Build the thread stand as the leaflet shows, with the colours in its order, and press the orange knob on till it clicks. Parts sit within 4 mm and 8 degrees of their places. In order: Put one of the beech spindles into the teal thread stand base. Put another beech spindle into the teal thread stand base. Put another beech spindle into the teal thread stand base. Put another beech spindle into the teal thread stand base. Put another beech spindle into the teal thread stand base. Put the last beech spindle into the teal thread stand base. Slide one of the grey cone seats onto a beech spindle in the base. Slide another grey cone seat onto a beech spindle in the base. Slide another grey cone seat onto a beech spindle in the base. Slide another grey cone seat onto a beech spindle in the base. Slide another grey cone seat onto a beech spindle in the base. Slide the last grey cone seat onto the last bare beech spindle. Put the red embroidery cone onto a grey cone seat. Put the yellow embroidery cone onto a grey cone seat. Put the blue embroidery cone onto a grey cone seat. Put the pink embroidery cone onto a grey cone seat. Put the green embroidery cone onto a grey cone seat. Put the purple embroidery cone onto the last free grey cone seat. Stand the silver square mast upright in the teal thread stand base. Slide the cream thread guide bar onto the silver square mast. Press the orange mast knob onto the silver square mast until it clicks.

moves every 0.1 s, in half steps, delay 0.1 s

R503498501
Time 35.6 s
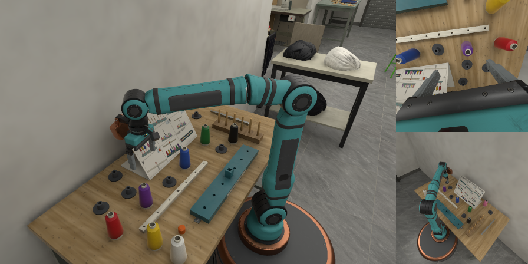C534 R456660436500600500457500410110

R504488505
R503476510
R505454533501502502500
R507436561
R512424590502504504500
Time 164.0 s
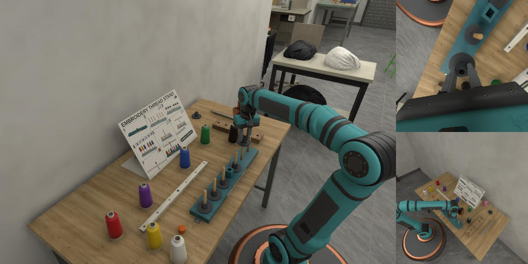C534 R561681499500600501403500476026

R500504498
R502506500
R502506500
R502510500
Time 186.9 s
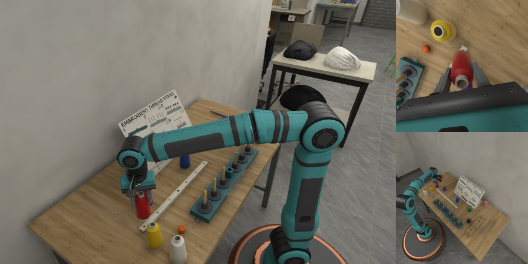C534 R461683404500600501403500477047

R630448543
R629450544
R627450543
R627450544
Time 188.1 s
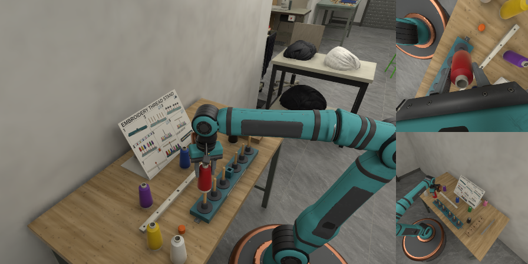C534 R515666423500600501403500476047

R502502500
R500498498
hold
hold
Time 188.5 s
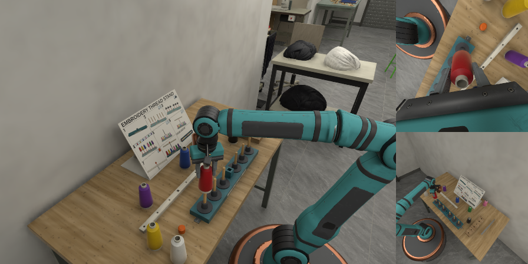C534 R515668423500600501403500476047

hold
hold
R502498499
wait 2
R502516499
R502536499
R502566499
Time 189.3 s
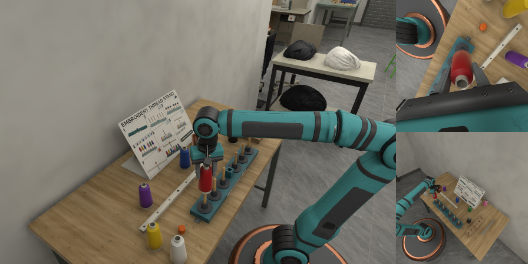C534 R515669423500600501403500476047

R500584500
R502592500
R502586500
R502570499
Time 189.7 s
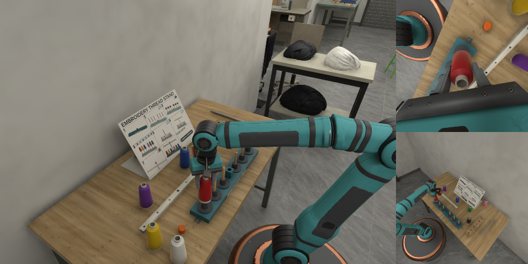C534 R515683423500600501403500476047

R502552499
R502534499
R502518499
R502508499
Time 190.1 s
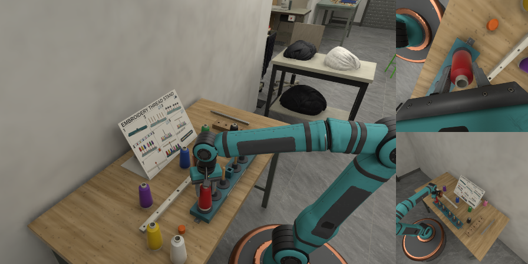C534 R515692423500600501403500476047

hold
hold
R502498500500500500512
hold
hold
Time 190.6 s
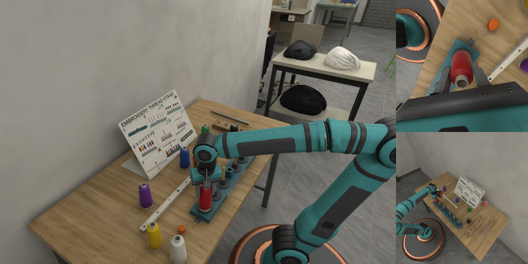C534 R515693423500600501403500476047

hold
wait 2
R502484499
R502466499
R502440499
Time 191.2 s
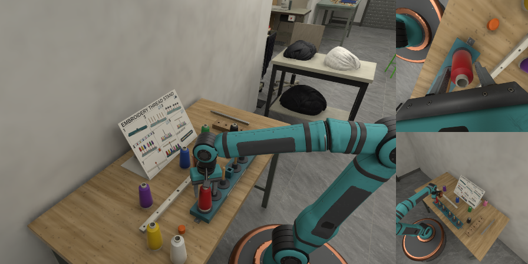C534 R515692423500600501403500476059

R500424498
R493422494
R485434486
R459454465
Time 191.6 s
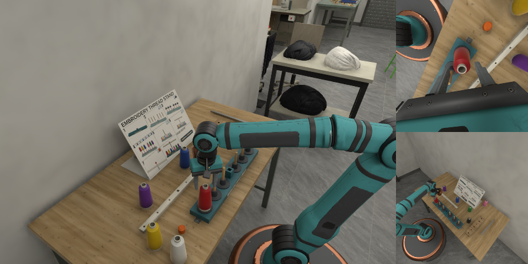C534 R515680422500600501403500476059

R436470443500500500505
R412486423
R402500412500500500505
R399508409
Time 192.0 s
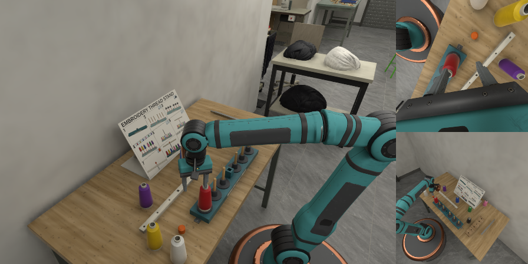C534 R503675413500600501403500476068

R397512409
R399514409
R401516410
R409518418498500501500
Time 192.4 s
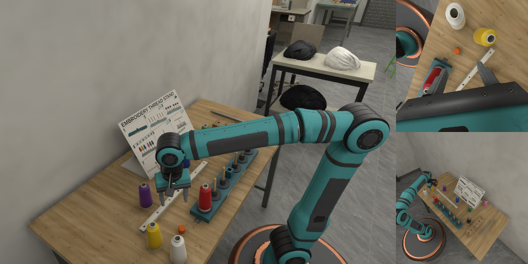C534 R488677399500600502403501476068

R419522429
R441526446
R460526463
R480522481
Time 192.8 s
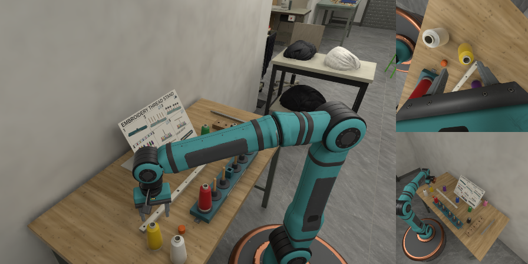C534 R472682385500600501403501476068

R492514492
hold
hold
hold
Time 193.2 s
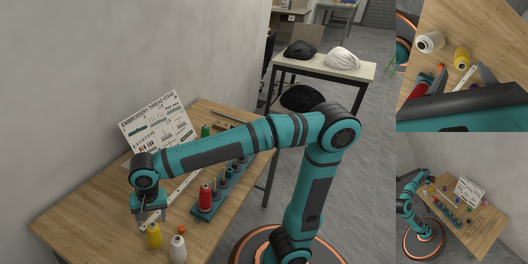C534 R470685384500600501403500476068

R503498503
hold
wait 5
R501508502
R501522502
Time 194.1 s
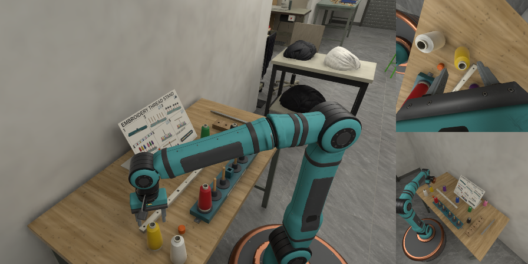C534 R470685384500600501403500476068

R501546504
R501560502
R501564502
R504560501
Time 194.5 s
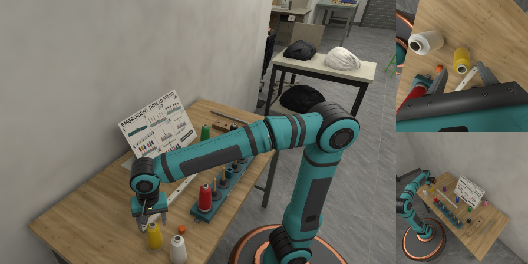C534 R470691384500600501403500476068

R504544501
R504530501
R502512500
hold
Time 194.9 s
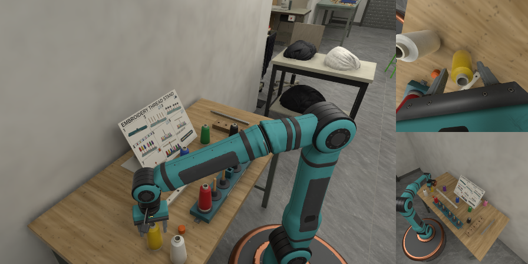C534 R470700384500600501403500476068

hold
R502498500500500500460
R502498500500500500460
R502498500500500500460
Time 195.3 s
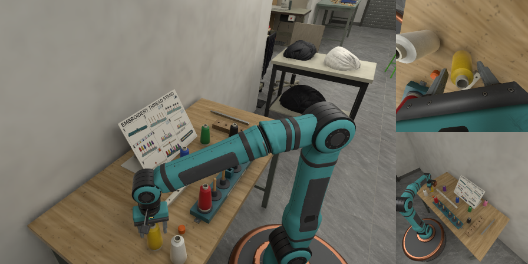C534 R470701384500600501403500476067

R502498500500500500460
R502498500498500500490
R502498500498500500490
R502498500500500500490
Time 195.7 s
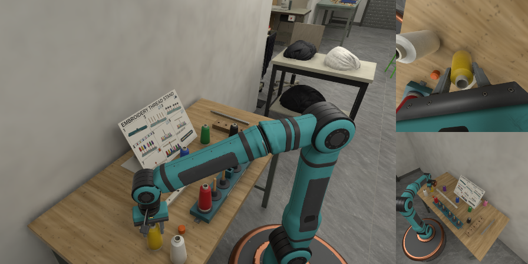C534 R470701384500600501403500476047

hold
hold
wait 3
R503484503
R507466506
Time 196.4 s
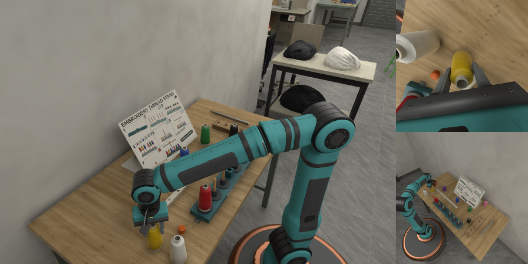C534 R470701384500600501403500476047

R519440517
R534420531
R552404550
R563398563
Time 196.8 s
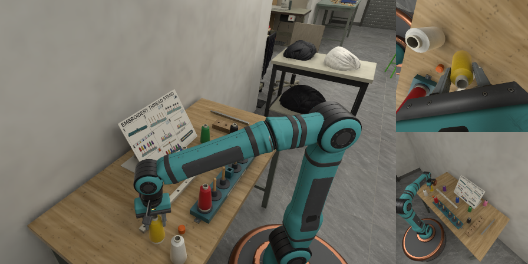C534 R473692387500600500403500476047

R571400571
R575404574
R580410577
R583416580
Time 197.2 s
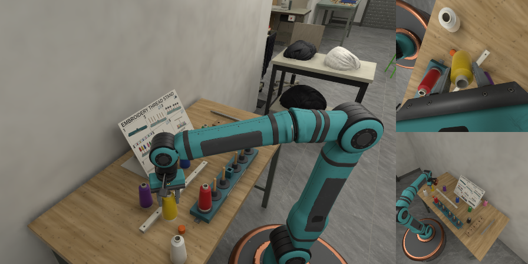C534 R485675399500600500403500476047

R588428585
R592438588
R595452593
R596462596
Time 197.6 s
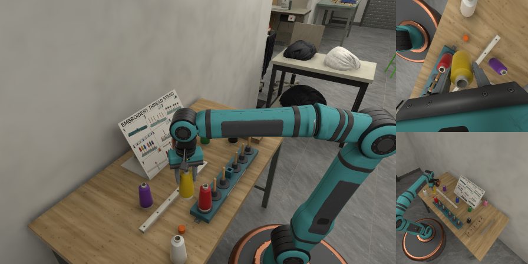C534 R500663414500600500403500476047

R598476598
R598490596
R592508588
R579524575
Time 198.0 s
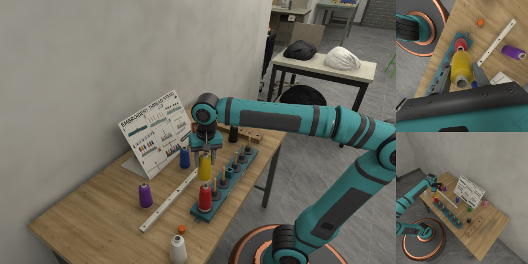C534 R516659430500600500403500476047

R555536553
R533540533
R515534514
R505522505
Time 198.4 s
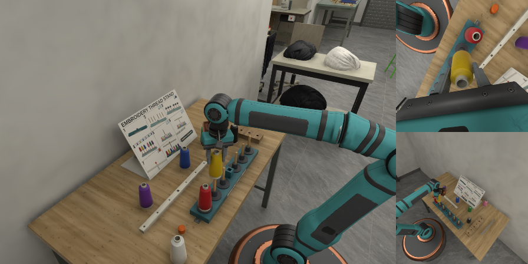C534 R525665439500600500403500476047

hold
hold
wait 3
R500500498
hold
